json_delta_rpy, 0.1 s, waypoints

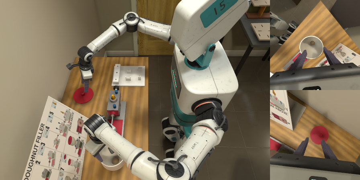R 640 -163 961, 26 2 -97, 34 -94 7, 58. L 471 265 1017, 0 1 -100, 65 76 0, 75. Base. Camera 318 564 1864, 2 -60 -80, -100 3 -4

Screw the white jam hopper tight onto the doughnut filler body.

{"right": {"position": {"x": 43.0, "y": -24.6, "z": -61.6}, "rotation": {"roll": 6.6, "pitch": -8.0, "yaw": -14.5}}, "left": {"position": {"x": -13.6, "y": -11.8, "z": -19.2}, "rotation": {"roll": -0.4, "pitch": -0.2, "yaw": 38.2}}, "base": {"forward": -0.2, "left": 0.0, "turn_left": 0.0}}
